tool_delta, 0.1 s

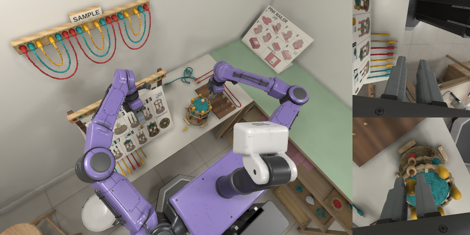R 282 886 594, 0 100 0, 20 0 -98, 17. L -88 783 367, 28 87 -41, 50 -50 -71, 19. Base. Camera 1096, 8 89 44, 100 -9 0

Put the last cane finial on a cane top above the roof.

R500501514500500500496 L500500500 B500500500
